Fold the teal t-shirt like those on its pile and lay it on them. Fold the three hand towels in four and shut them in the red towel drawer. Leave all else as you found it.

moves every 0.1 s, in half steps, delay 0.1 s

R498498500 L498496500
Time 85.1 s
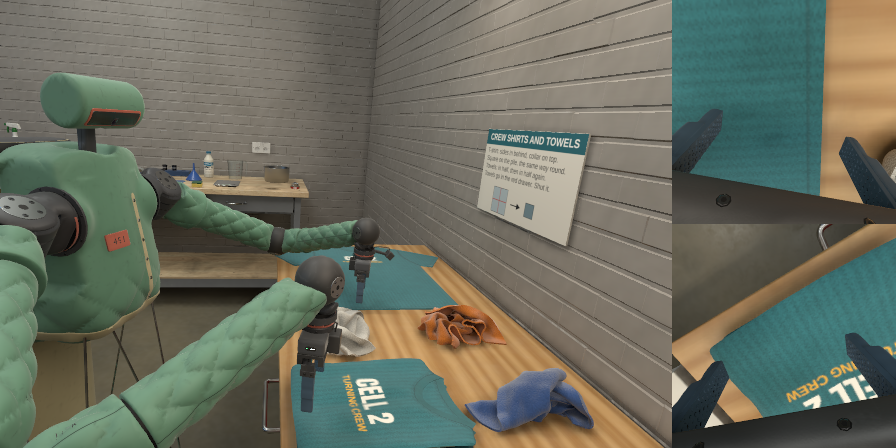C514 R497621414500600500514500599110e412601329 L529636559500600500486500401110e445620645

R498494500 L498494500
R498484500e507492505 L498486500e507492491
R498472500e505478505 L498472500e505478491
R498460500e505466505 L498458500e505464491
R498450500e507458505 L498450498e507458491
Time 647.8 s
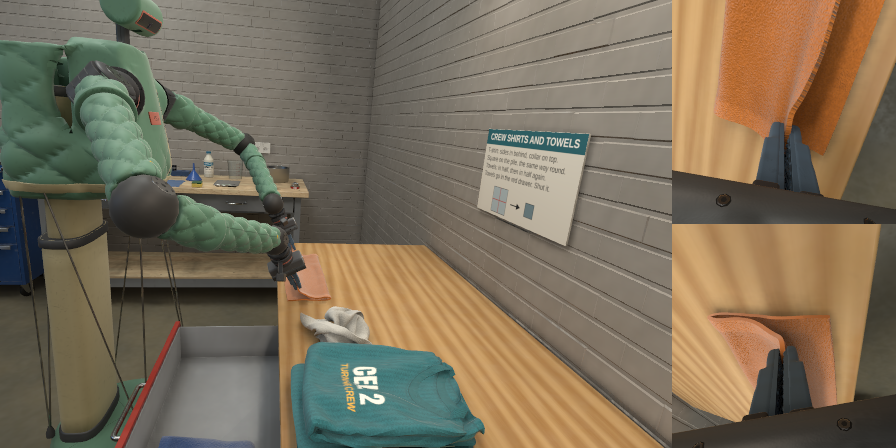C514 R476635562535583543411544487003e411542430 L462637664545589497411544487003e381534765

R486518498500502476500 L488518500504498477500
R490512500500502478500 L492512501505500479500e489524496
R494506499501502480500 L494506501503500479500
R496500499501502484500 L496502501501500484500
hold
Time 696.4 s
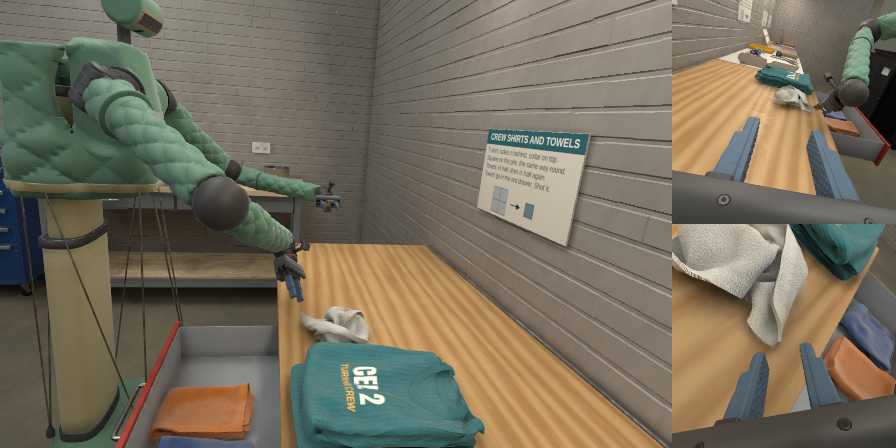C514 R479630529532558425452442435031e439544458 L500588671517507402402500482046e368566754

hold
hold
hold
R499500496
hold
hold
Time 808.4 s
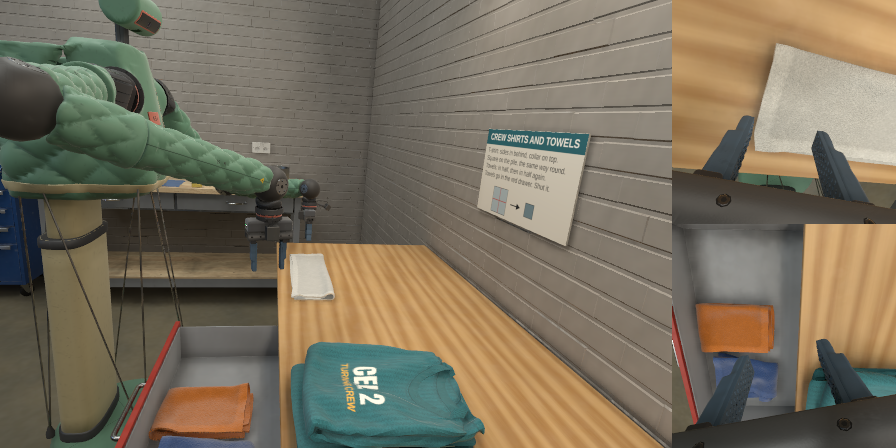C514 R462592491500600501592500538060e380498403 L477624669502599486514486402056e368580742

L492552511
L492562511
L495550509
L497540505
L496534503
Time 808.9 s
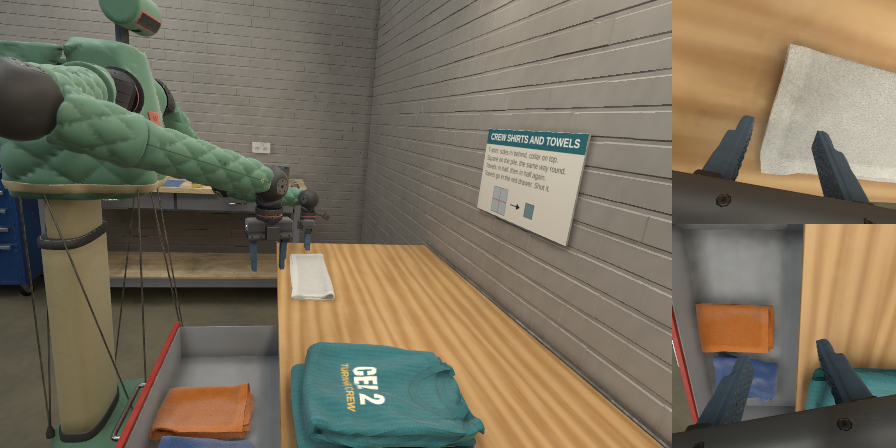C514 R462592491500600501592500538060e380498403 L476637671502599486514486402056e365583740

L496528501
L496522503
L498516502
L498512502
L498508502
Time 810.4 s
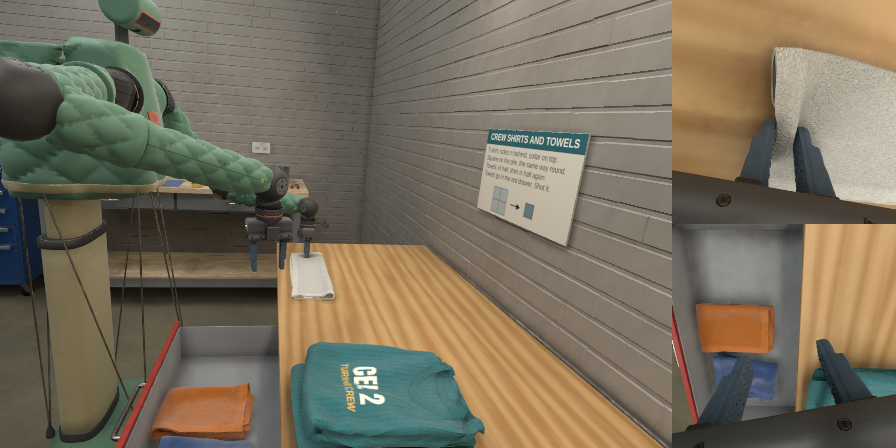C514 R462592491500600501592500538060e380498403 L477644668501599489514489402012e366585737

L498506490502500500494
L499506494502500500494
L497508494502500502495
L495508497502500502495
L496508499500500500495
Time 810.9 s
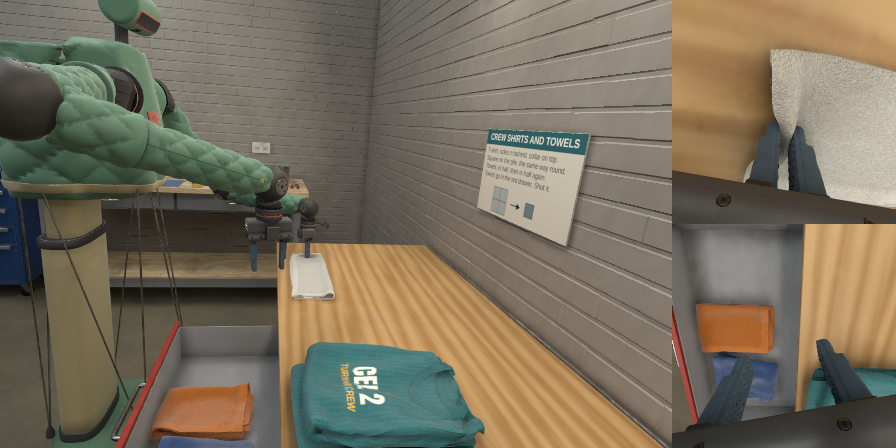C514 R462592491500600501592500538060e380498403 L477644666501600491514491401010e368585736

L496508501500500500500
hold
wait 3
L496496499
L496486499502500502500
L497478496
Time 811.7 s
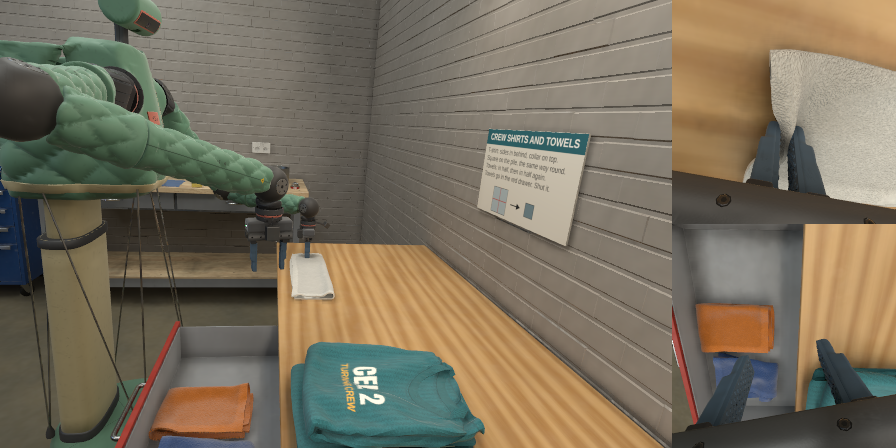C514 R462592491500600501592500538060e380498403 L477643666501600491514491401009e368585736

L497470496502500500500
L499466494504500499500
L499468492504500501500
L500468486504500501500
L499470484504500501500
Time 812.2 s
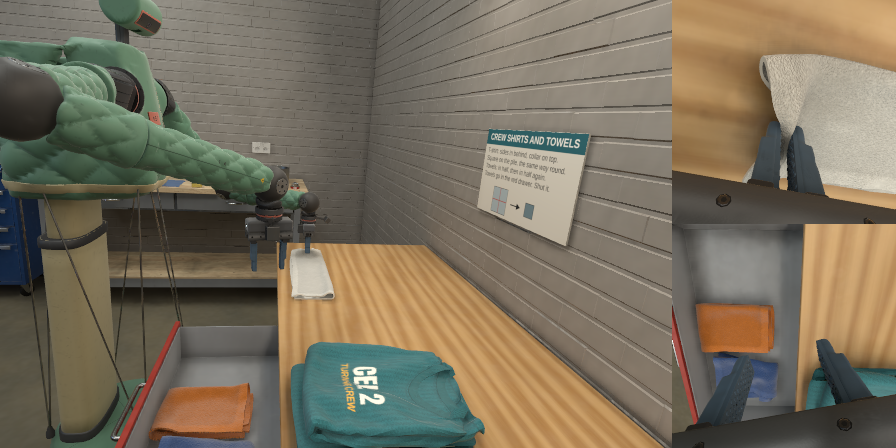C514 R462592491500600501592500538060e380498403 L477637664501600494514494401008e370584736

L500478490
L500490498502500500500
hold
hold
hold
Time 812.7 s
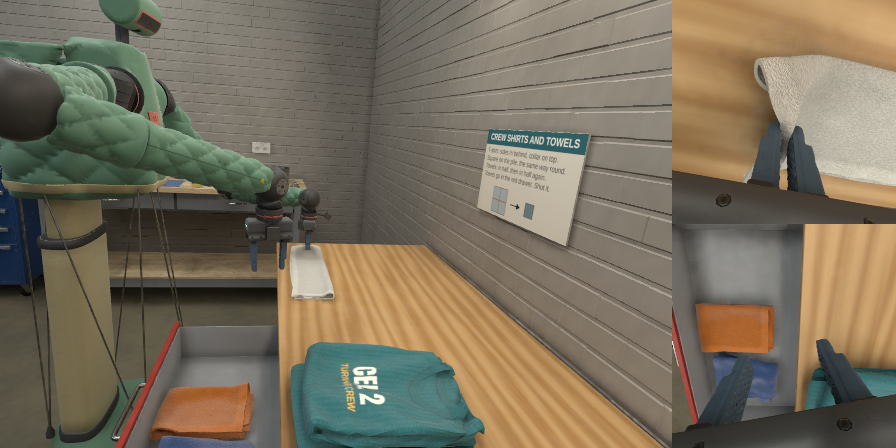C514 R462592491500600501592500538060e380498403 L477633662500600496514496401008e373584735

hold
L501470482494500499500
L504440461489500498500
L506426450486500498500
L505428444486500498500
L507432442
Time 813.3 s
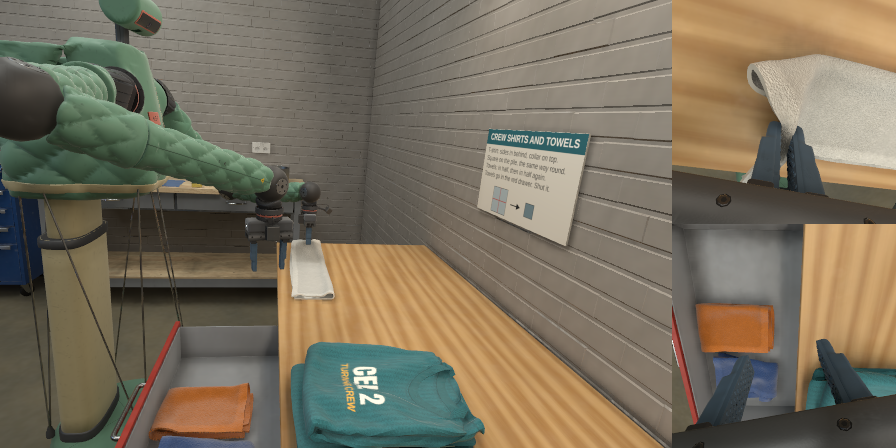C514 R462592491500600501592500538060e380498403 L478624655501599490514490402008e375584733

L509434440
L508438436502500500500
L507442432504500501500
L507448432509500503500e574482456
L507456432512500502500e586456470
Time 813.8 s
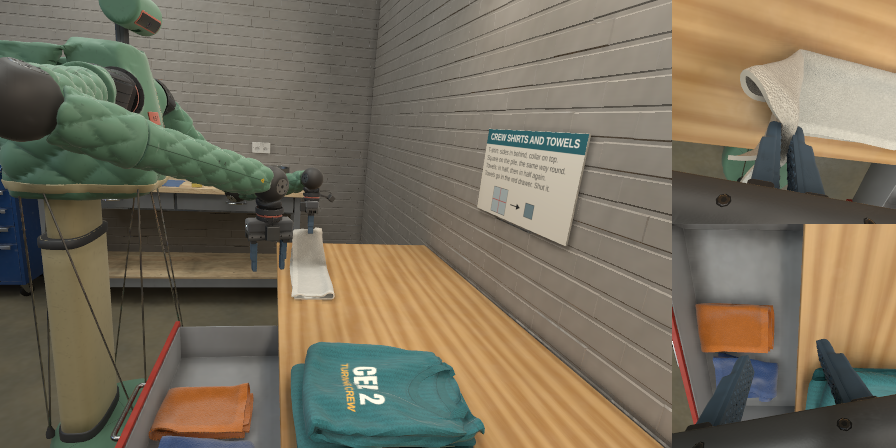C514 R462592491500600501592500538060e380498403 L481607638502599488514488402008e386584724

L507464432516500501500e596436479
L509472430517500503500e599428474
L507484432519500503500e598428464
L507492430521500503500e598426454
L507498432523500502500e597424446
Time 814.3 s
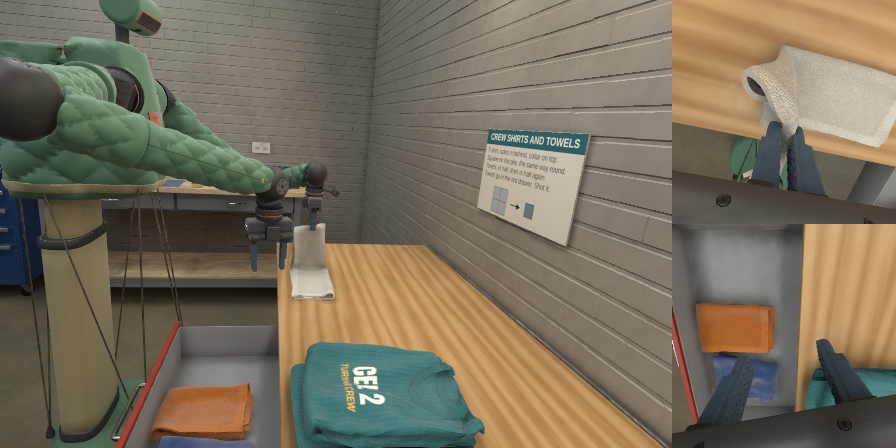C514 R463592491500600501592500538060e380498403 L484600620499600503514503401008e409569718

L507498430523500504500e597420434
L507504432525500504500e591422423
L507514430527500504500e587424409
L507526432527500504500e581428398
L507534432527502504500e575430387
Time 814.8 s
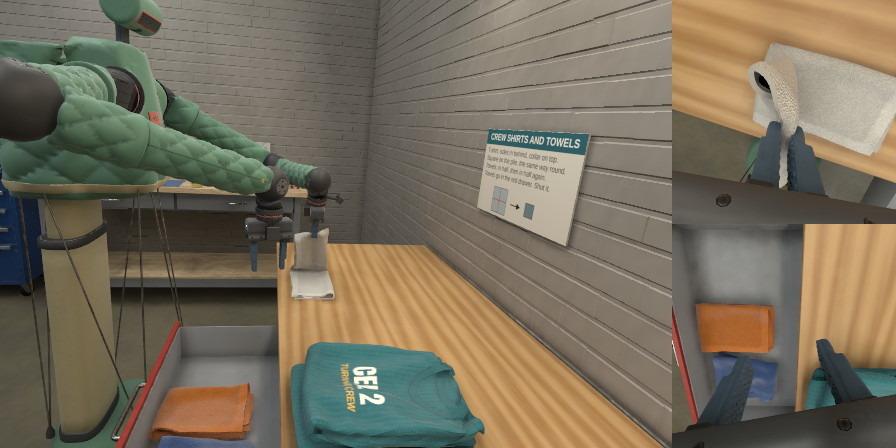C514 R463592491500600501592500538060e380497403 L486602601496597525514525404008e432549702

L506538436527502504500e566434380
L505542441527500504500e555442374
L505546444525500504500e546448367
L504548449523500502500e534458369
Re515498506 L503528469514500500500e518478408
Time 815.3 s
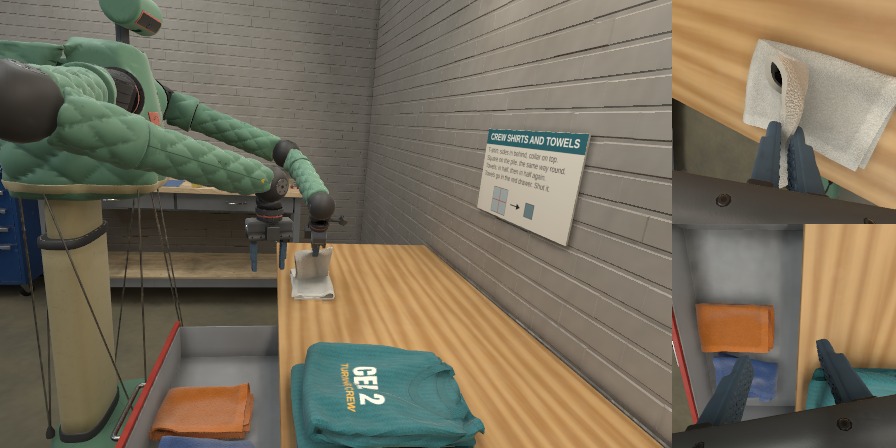C514 R462592491500600501592500538060e380498403 L489614585492587548512549414008e448532673

hold
hold
hold
hold
hold
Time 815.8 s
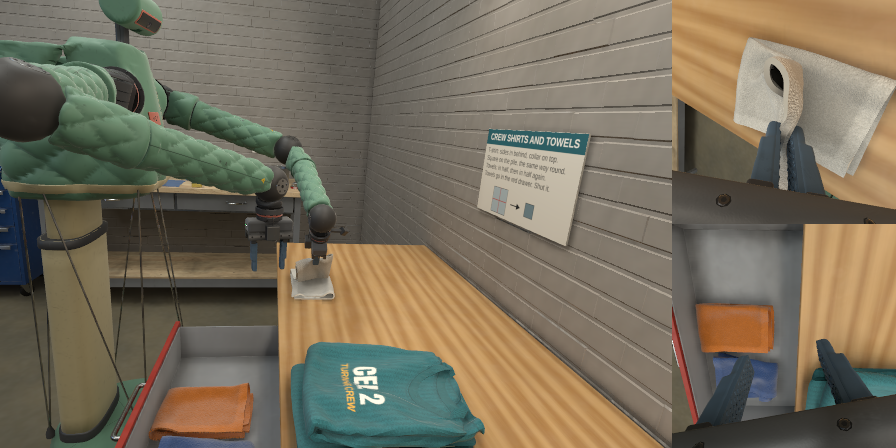C514 R462592491500600500592500538060e380497403 L489617581492584554512554417008e450528664

L498498498
L498500498
hold
hold
hold
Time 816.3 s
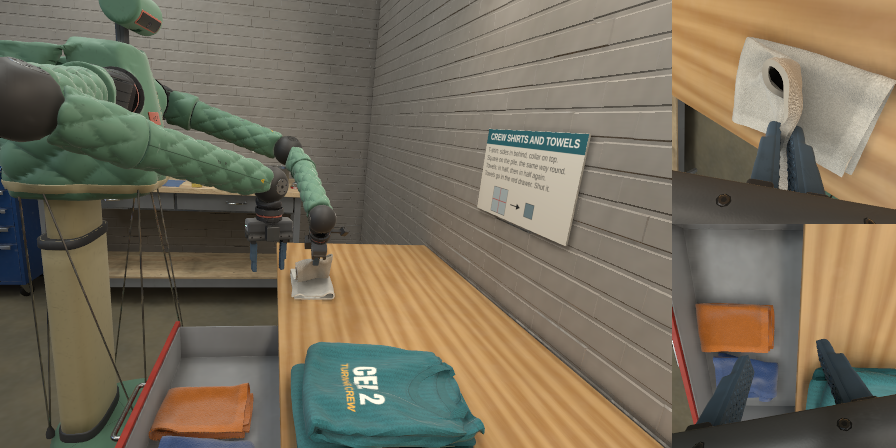C514 R462592491500600501592500538060e380497403 L489618580492584554512554417008e450529663

L498516488506500501500e506488446
L500538476512500502500e506494410
L501546467514500502500e498514399
L501548471514500502500
L500546474514500502500
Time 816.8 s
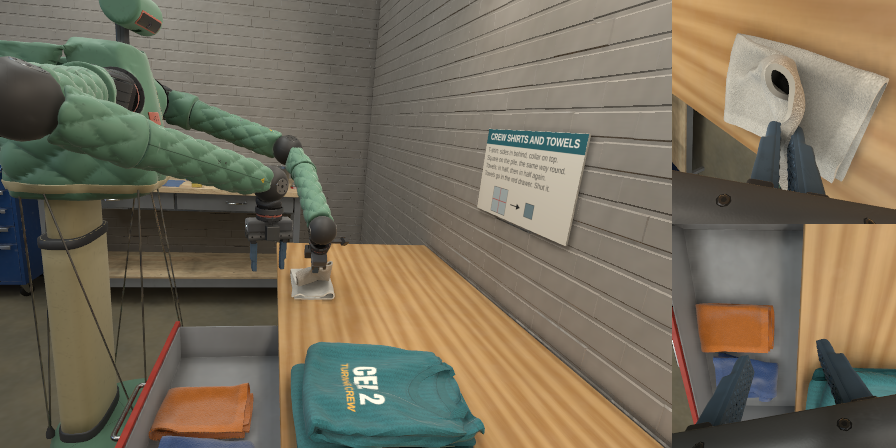C514 R462592491500600501592500538060e380497403 L490625576491580559511560421008e451528651

L497548478512500502500
L499540484510502500500
L498534488506502499500
L499522492504500499500
L497516494504500499500
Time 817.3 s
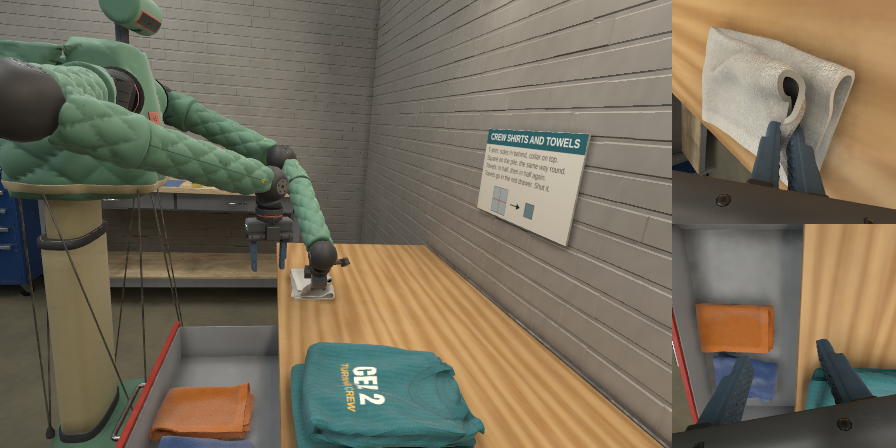C514 R463592491500600501592500538060e381497403 L490636571490573567510568427008e447537636

L498508498
hold
hold
hold
hold
hold
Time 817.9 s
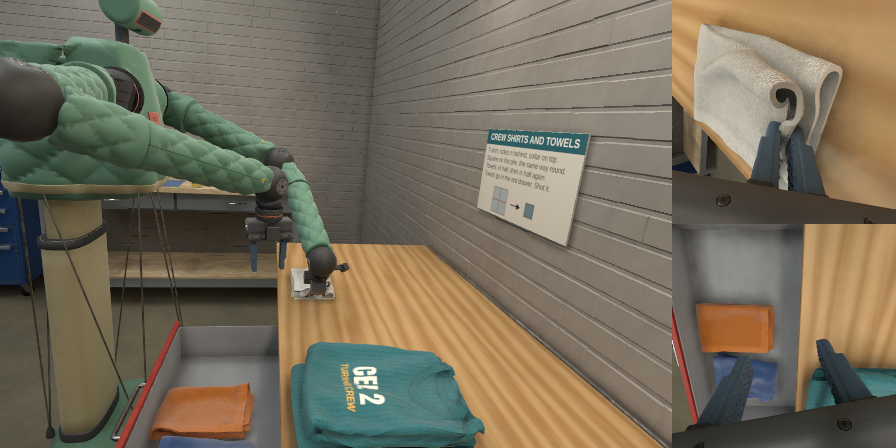C514 R462592491500600501592500538060e380497403 L490639570490572569510569429009e446539633

L498496502
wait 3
L496494503500500500515
L498492500500500500518
L497490496
L499488492
L500488488498500500500
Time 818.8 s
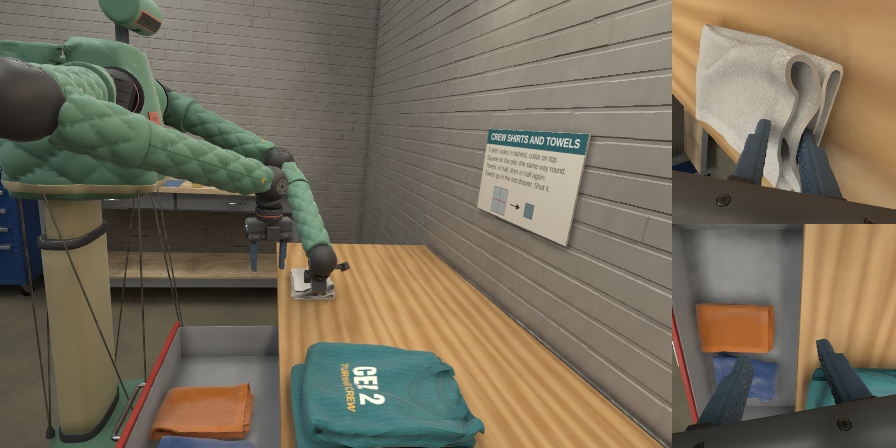C514 R462592491500600501592500538060e380497403 L490638569490572569510569429027e446538633

L501488482496500499500
L500484474489500498500e498494476
L501480471483500497500
L502476475481500497500
L501474480479500497504
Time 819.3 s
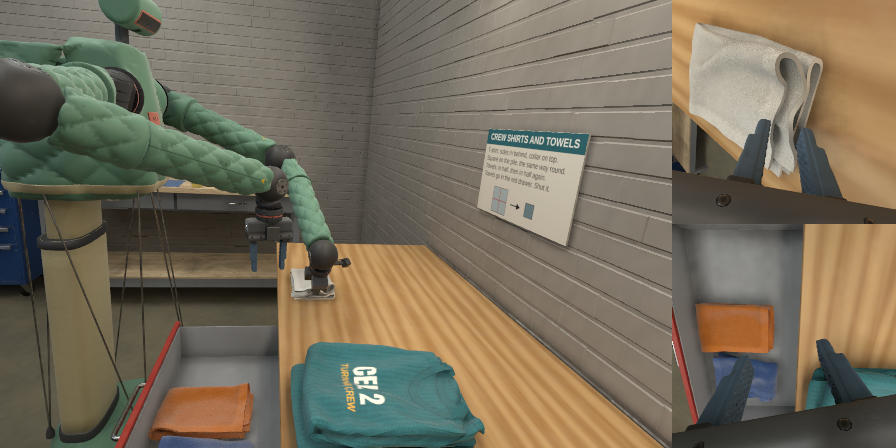C514 R462592491500600501592500538060e380497403 L491635563491578562511563423027e447536632

L500468486475500498500
L499464496471500497509
L498458502469500495500
L499454506467500495505e509484567
L498448512467500497500e506482574
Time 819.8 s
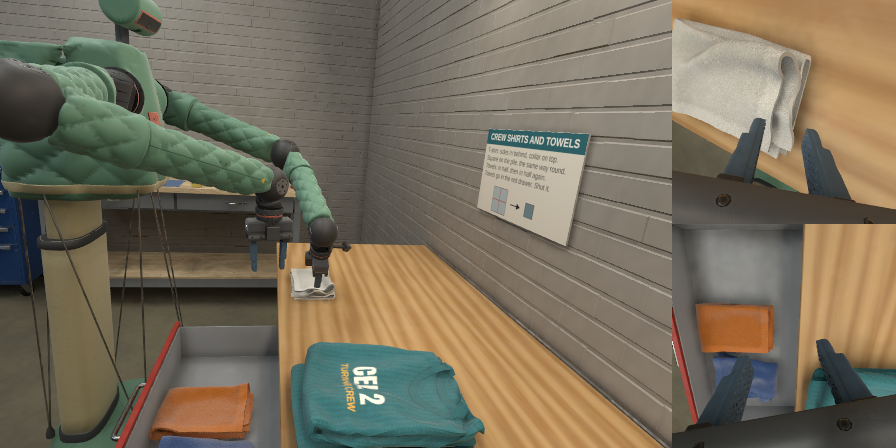C514 R462592491500600501592500538060e380497403 L492626560494591542513542410040e450532646

L499446518471498497500
L496464515481498497500
hold
hold
hold
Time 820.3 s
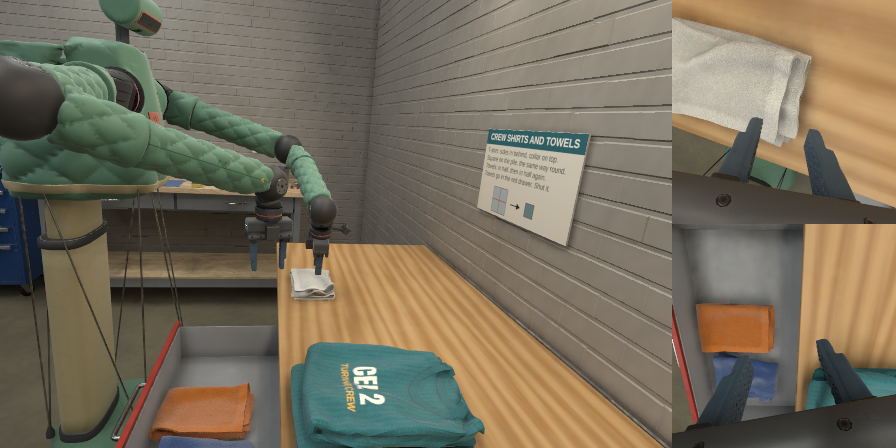C514 R462592491500600501592500538060e380497403 L492618563496597525514525404041e451528663

L498496500
L497494509
R497494509498494500500 L493480533494500499500
R498494512500488500500 L489466560490500500500
R499494518500484500500 L489460581488500498500e492484588
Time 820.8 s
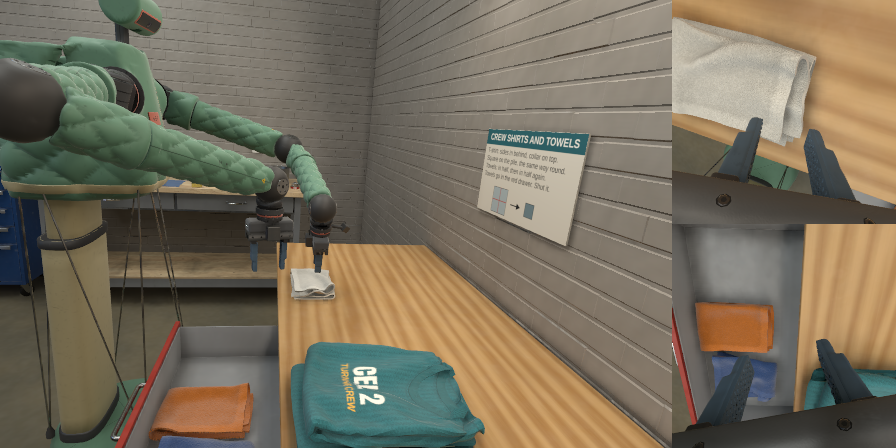C514 R463592492500600500591500541060e381497404 L491616566496597523514523404041e450527666

R497494521500482500500 L487462581488500498500e488484587
R500496526500482500500 L487462581488500498500e482486590
R501496530500484500500 L487466581488500500500e477490587
R501498534500484500500 L485470585490500500500e473492587
R502498536500482500500 L486472587490500500500e468492590
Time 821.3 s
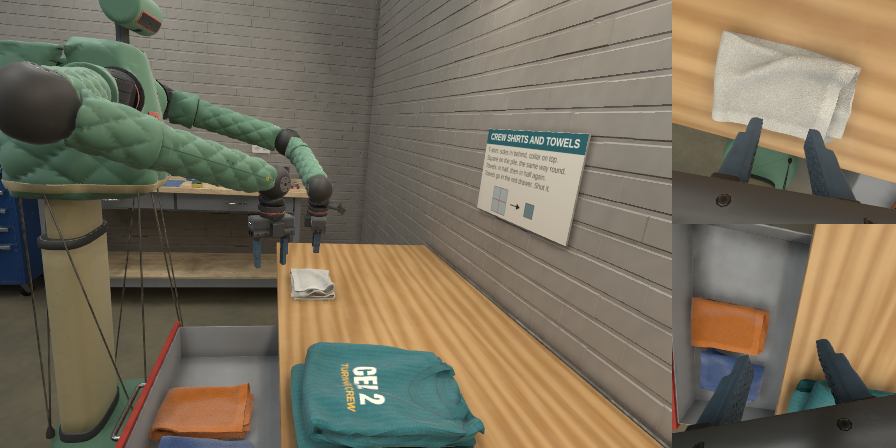C514 R463592498499600500584500554060e385498405 L488607587498599512514512402041e446522693

R503498544500480500500 L486474589490500500500e464492589
R505498554498476498500 L487474593490500500500e460490590
R507500566498474498500 L484476600489500498500e454492590
R508502576498474500500 L482478602490500500500e448490591
R512502585498474500500 L483478606490498500500e444486590
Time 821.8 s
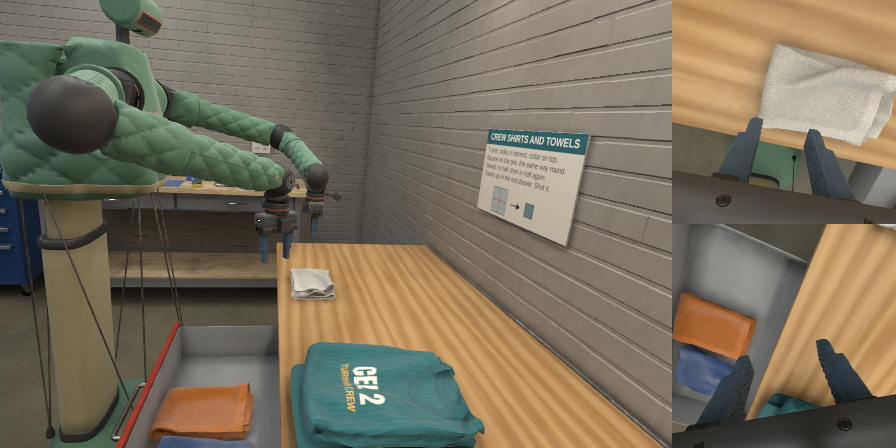C514 R465592511500600499571501570060e396501410 L485601611500600503514503401041e435519720

R515506593498474500500 L485480606492498499500
R516508599498474500500 L483482606492500499500
R516506597498474500500e594526568 L482484600492502499500
R514508597498474500500e593522572 L483486598490500500500
R513508595498476498505e589520577 L485486594489500498506
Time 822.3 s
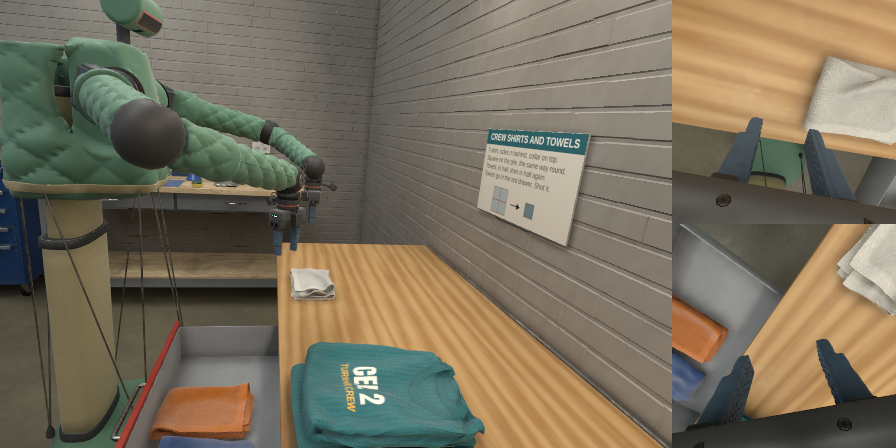C514 R469595536500600497552503585060e418508424 L481597638500600495514495401041e417515745

R513510595498476498500e586522581 L485488594491500497500
R516512597498476500503 L482490592494500499500
R516518599498478500500 L484492590494500501500
R516522603498476500500 L482492592494500499500e437488547
R516522601498478500500 L484492588494500499500
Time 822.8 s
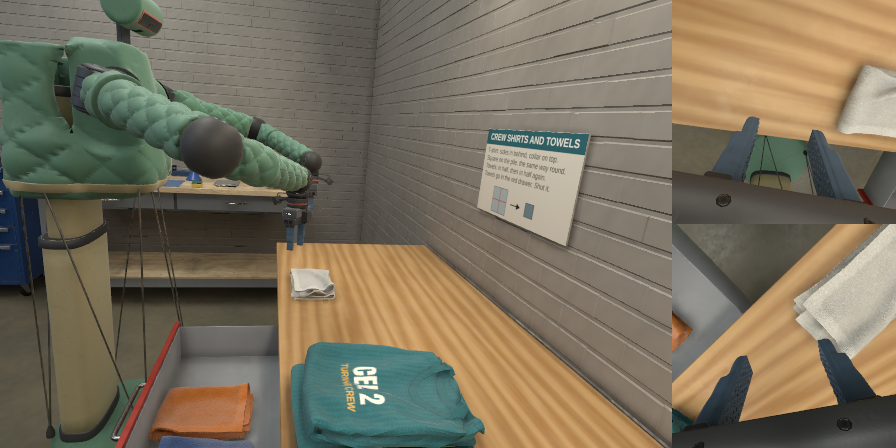C514 R474599562500600495533505594063e439513444 L477595663501599487514487402047e397512762

R518524600498478500504e569522604 L483492584494500499506
R516526599498476500500 L482492580494500499500
R515526593498476500505 L483492574494500499509
R512528585498478500500 L484494567494500499500
R512528577498480500500e539522591 L485496559494500499500
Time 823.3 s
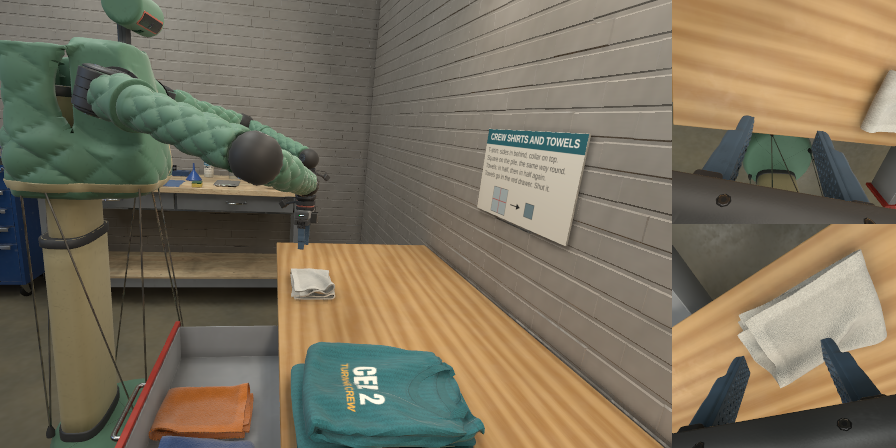C514 R478607587500600492512507599068e455519468 L474593684502598481514481403056e379509773

R511526567498482500500e534516586 L488496551496500499500
R510524561496486501500 L489496546496500501500
R509526557496490501500 L489496544496500501500
R509526553498492500500 L488496538496498499500
R506528548498490500500 L487496532496498499500e483494507
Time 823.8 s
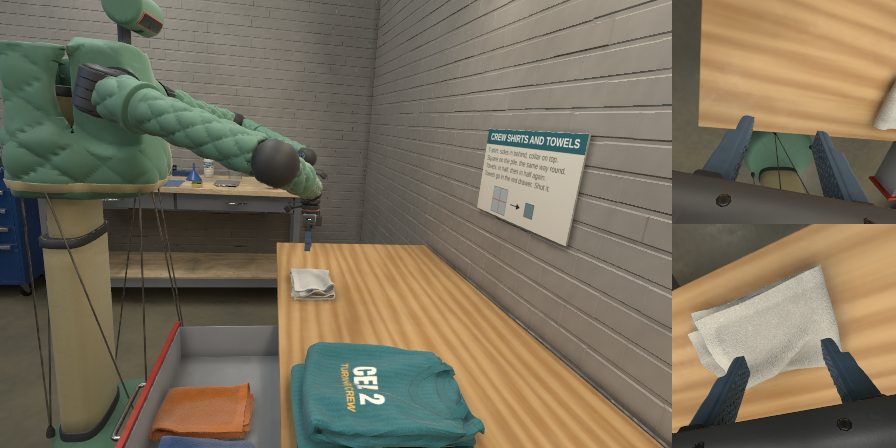C514 R482614605500599489499511599068e463524489 L471593698503597477514476404056e367508778

R503528544496490501500 L488496526496500499500
R502528540496490499500 L492496515
R503524534498492498500 L496498503
R503514520
R501504506500498500500
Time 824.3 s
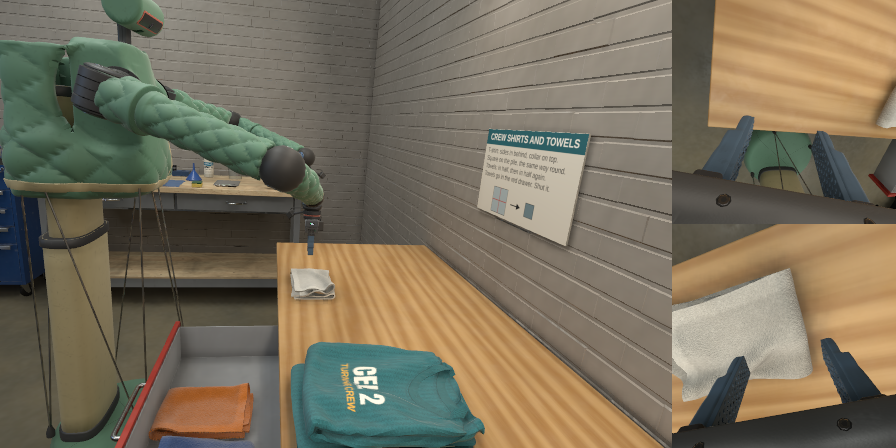C514 R483622616501599486491514599068e465528503 L469593703504597474514474404056e362506780

R499498496
hold
hold
hold
L499498496
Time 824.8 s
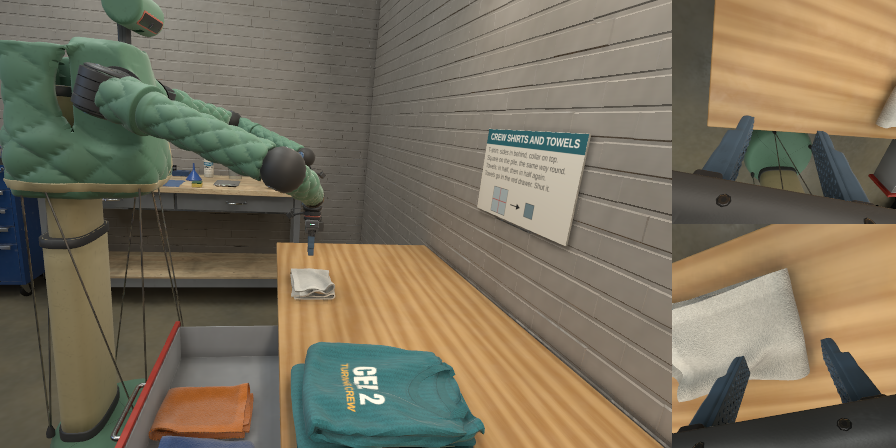C514 R483622616501599486491514599068e465529504 L469593703504597474514474404056e362506780

R499498496
L499496494
hold
hold
hold
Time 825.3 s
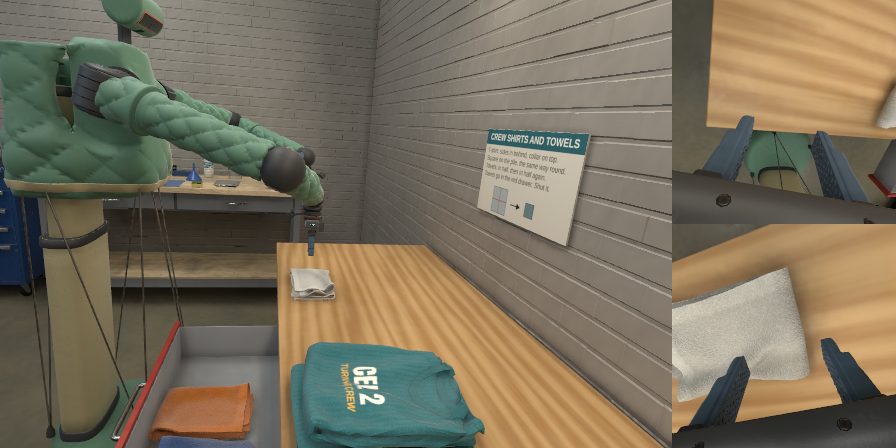C514 R483622616501599486491514599068e465529504 L469593702504597474514474404056e363506780

R498520498e501512518
R498544498e497524521
R498554498e493534521
R498548498e493530521
R498542498
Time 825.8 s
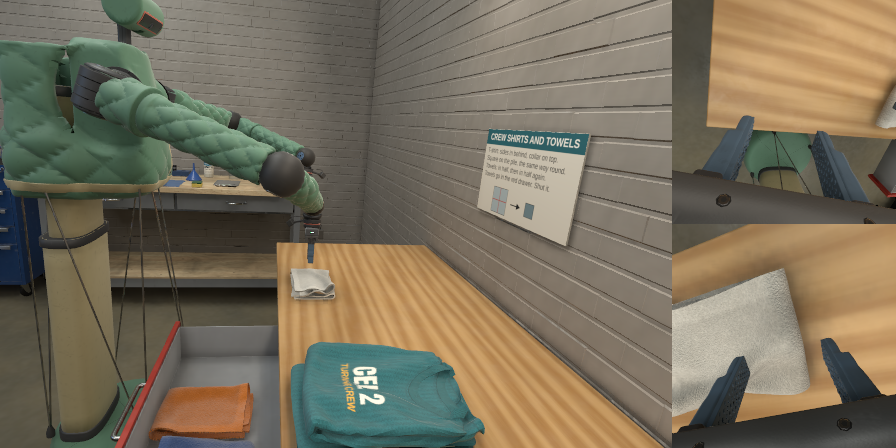C514 R483631616501599486491514599068e465532505 L469593702504597474514474404056e363506780

R498536498
R497532496
R497528496
R500520498
R498518498
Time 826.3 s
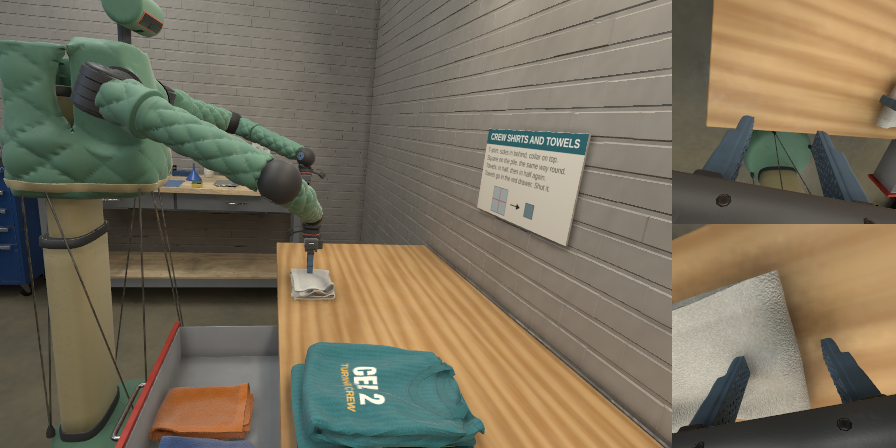C514 R483640616501599486491514599068e463538507 L469593702504597474514474404056e363506780

R498514498
R498510498500500500490
R499504494
R500502490498500498480
R500502486496500499500
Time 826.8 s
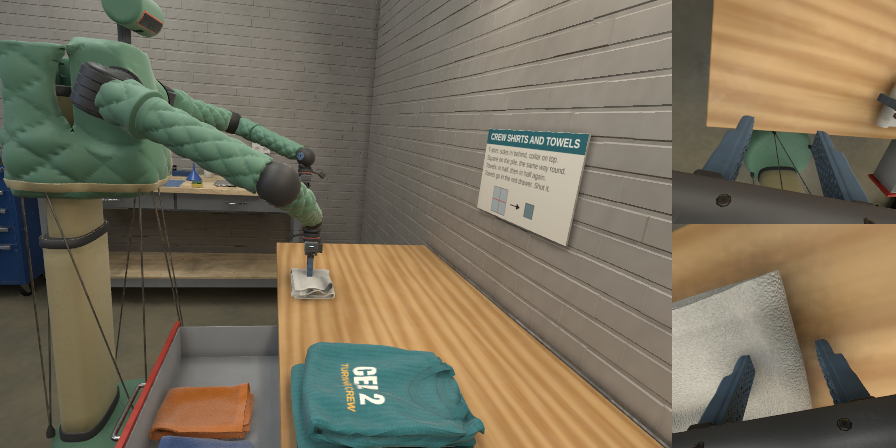C514 R483643615501599485491515598049e462540508 L469593702504597474514474404056e363506780

R500502488496500501491e505498515
R500502486496500501500
R500502488496500499490
R500502486
R498502488498500500490
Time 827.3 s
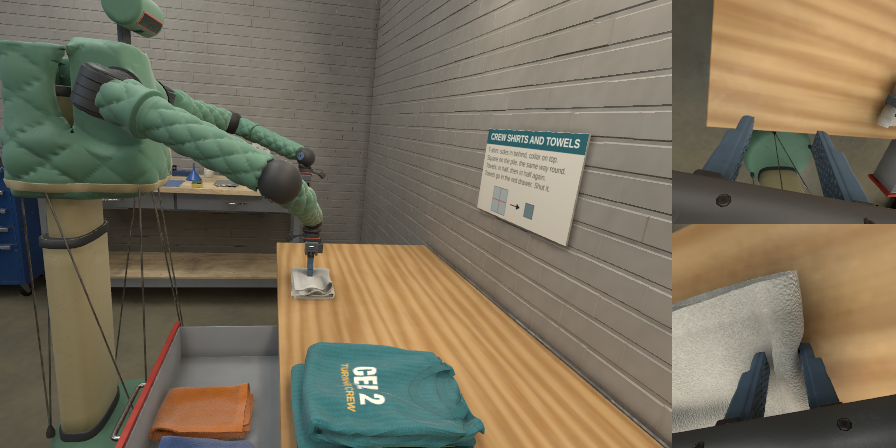C514 R484643613502598481491519598029e463538509 L469593702504597474514474404056e363506780

R500504486498500500490
R500504488498500500490
R500504486500500500490
R498506486500500500493
hold
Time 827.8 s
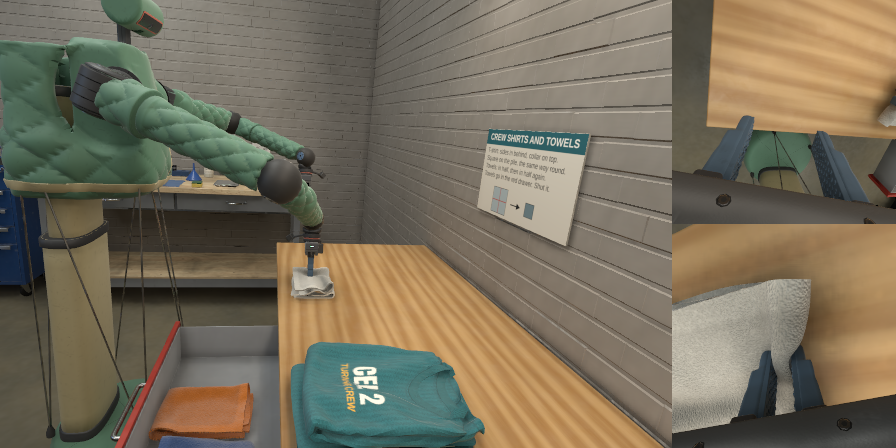C514 R484643611502598480491520597013e463537508 L469593702504597474514474404056e363506780

R499506492500500500494
R499506494500500500494
R499506494500500500494
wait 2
R499496492
R498484490502500500500
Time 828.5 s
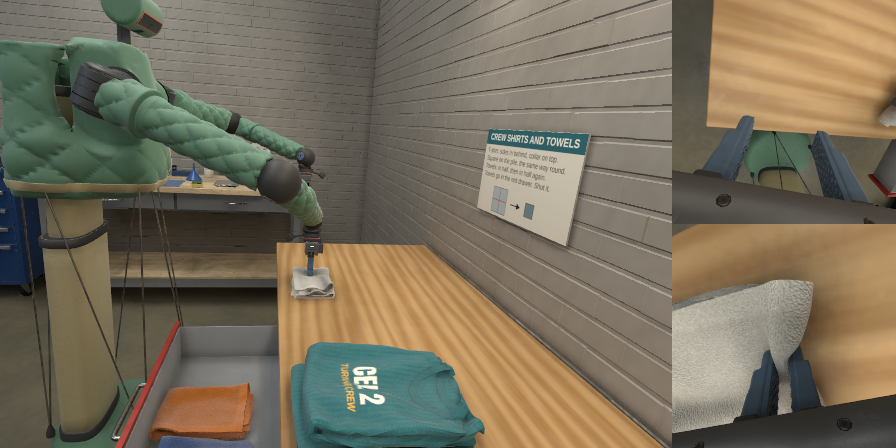C514 R484642610502598480490520597011e463537507 L469593702504597474514474404056e363506780

R500474490
R500468490502502500500
R500460488502500500500
R499456484502500500500e504478487 L496496499
R500452478502500500500e505472481
